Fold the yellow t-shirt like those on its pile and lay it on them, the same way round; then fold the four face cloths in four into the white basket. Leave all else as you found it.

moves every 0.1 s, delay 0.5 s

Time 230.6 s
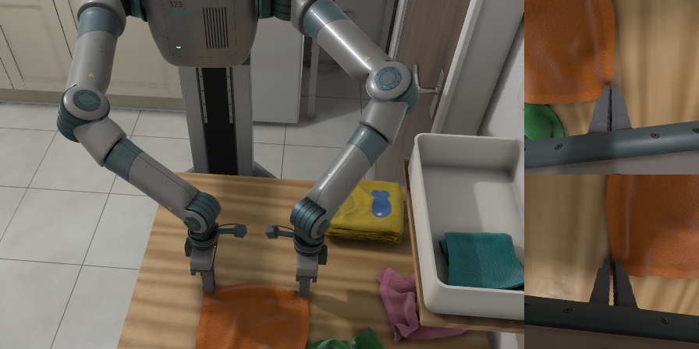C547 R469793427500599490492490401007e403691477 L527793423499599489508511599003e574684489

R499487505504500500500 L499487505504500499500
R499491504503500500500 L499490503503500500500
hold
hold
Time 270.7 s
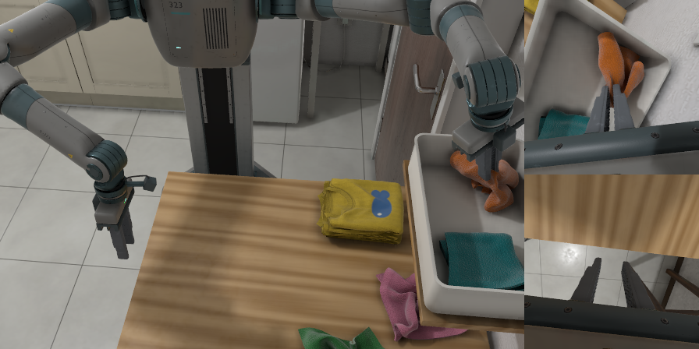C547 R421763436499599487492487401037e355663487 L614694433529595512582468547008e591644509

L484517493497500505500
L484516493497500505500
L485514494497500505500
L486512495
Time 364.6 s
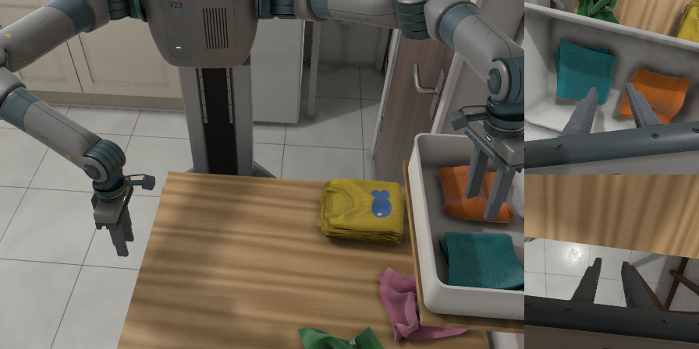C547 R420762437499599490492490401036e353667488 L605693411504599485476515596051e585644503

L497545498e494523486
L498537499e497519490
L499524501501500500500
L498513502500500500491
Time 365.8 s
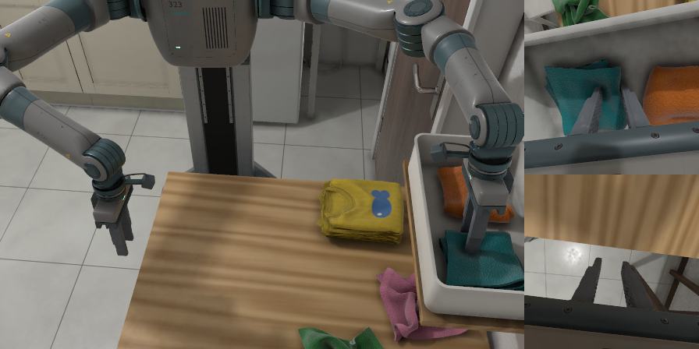C547 R420762437499599489492489401036e353667488 L603713405506598482509517598033e586653501

L500506497498500500500
L500507498497500500494
L500507500497500500494
L501508500497500500495
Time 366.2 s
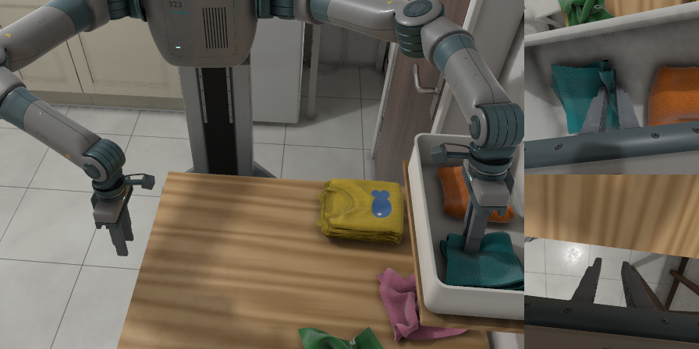C547 R420762437500599490492490401036e353667488 L603713403505598479508521597016e586653501

L501507501498500500495
L501507501499500500495
hold
L501507500501500500500
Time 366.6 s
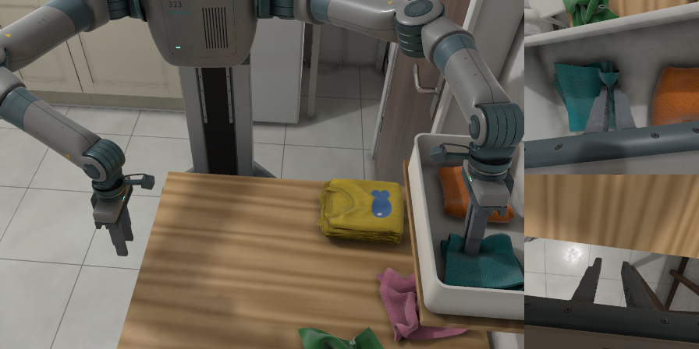C547 R420762437500599490492490401036e353667488 L603712401505597476509524597010e587653501

hold
hold
hold
hold
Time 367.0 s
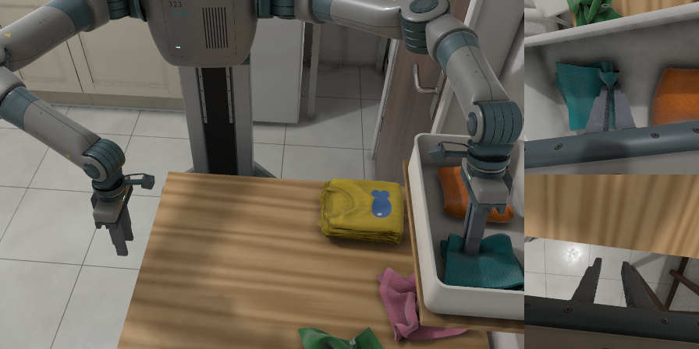C547 R420762437500599490492490401036e353667488 L603712401504596473508527596009e590653504

hold
hold
hold
hold
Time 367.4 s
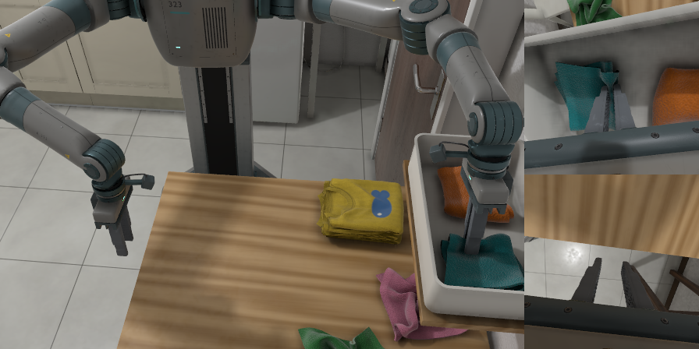C547 R420762437500599490492490401036e353667488 L603712401504596473508527596009e589653504

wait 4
L501499500498500499500
L500490498496500498500
L499481496493499498500
L497474493492499498500
L494467489489499499500
L491462484486500500500e502487505
L488462478484500501500
L487464474484500501500
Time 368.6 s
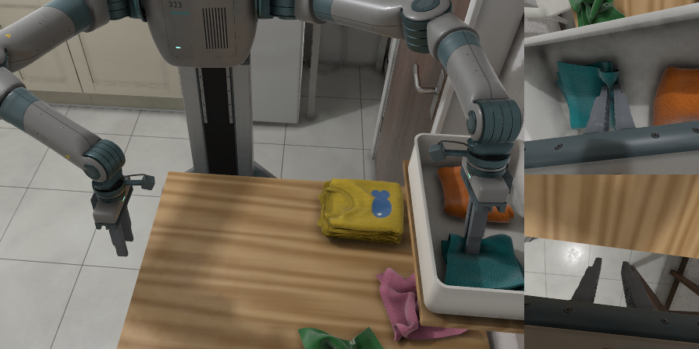C547 R420762437499599490492490401036e353667488 L603711400505596471508529595009e590653505

L486467473485500502500
L486469473487500501500
L487471475489500501500
L488474477490500501500
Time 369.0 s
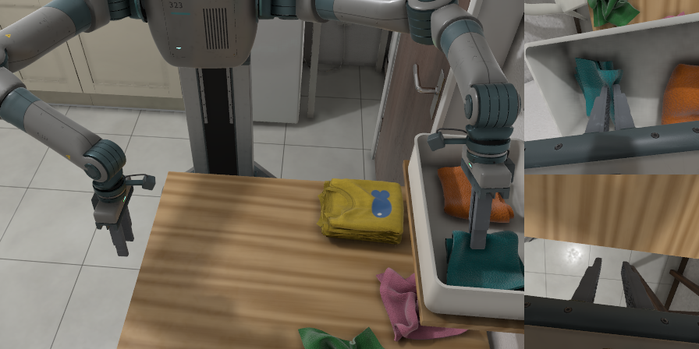C547 R420762437499599490492490401036e353667488 L601702396507592460508539592008e592649508

L490479481490500501500
L492485487490500501500
L496492494
L500498500498500500500
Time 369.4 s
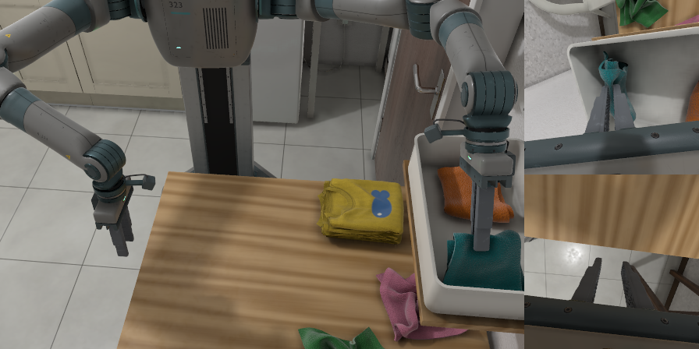C547 R420762437499599490492490401036e353667488 L598691387505585447507553585008e592646508

L504504505501500500500
L507509508503500500500
L509512509503500499500
L511513511504500499500
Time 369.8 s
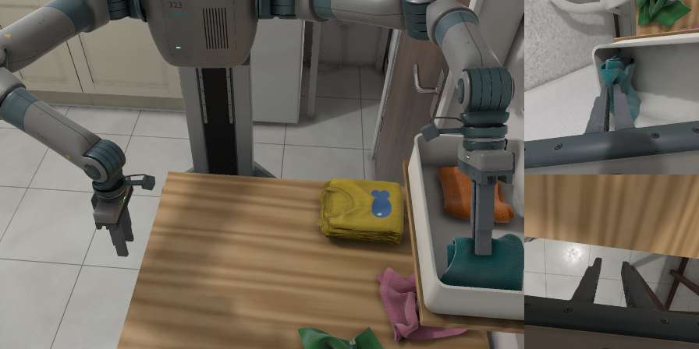C547 R420762437499599490492490401036e353667488 L595685380505579439507561579008e589646506

L511513512504500499500
L510512512505500499500e496501495
L509513513506500499500e495502493
L509513513506500499500
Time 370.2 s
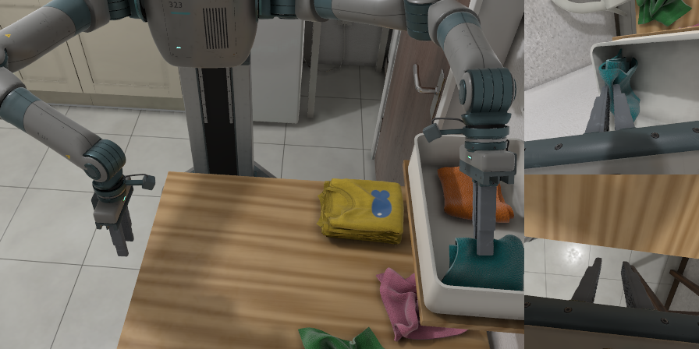C547 R420762437499599490492490401036e353667488 L596687381505579439507560580008e590647507

L509514514506500499500
L509515515506500499500
L508515515507500499500
L506515516508500499500
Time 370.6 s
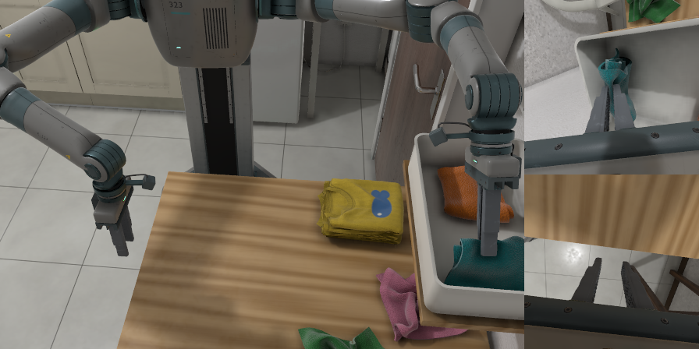C547 R420762437499599490492490401036e353667488 L600692385505582444507556583008e592648508

L505515516508500499500
L504515516508500499500
L504515517508500499500
L504514517508500499500
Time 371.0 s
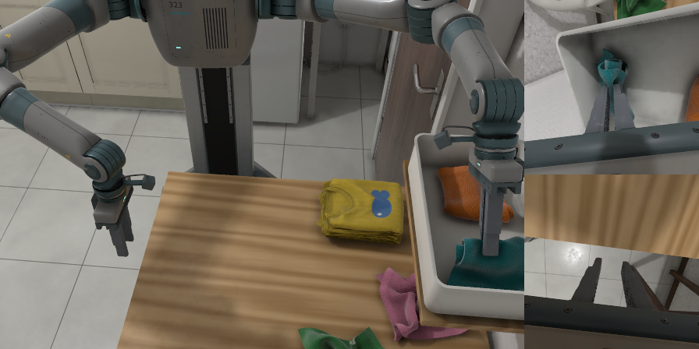C547 R420762437499599490492490401036e353667488 L603697388506586449508550586008e592649508

L503513516508500499500
L502512515507500499500
L501511514506500500500
L501510514506500500500
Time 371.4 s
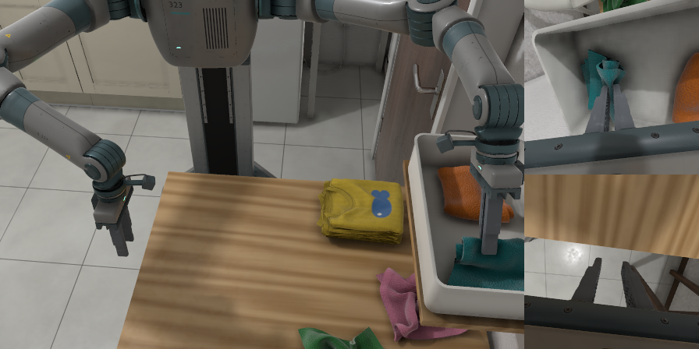C547 R420762437499599490492490401036e353667488 L606702393507590456508543590008e593650508

L501509514506500500500
L500508513506500499500e495501496
L499505510e495500496
Le494499496
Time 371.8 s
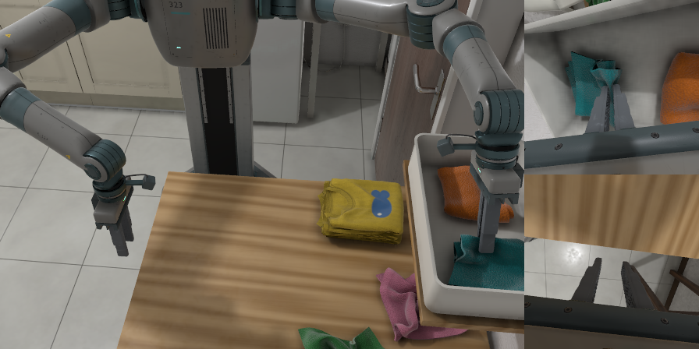C547 R420762437499599490492490401036e353667488 L607707397507593464508536593008e593651507

hold
hold
hold
hold
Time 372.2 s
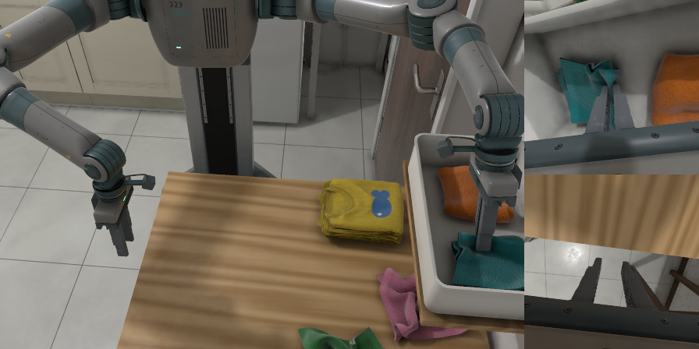C547 R420762437499599490492490401036e353667488 L607710401507595469509530595008e593652507

L498491498497500500500
L496483493494500501500
L495474489491500501500
L494469487489500501500
L494465486488499500500
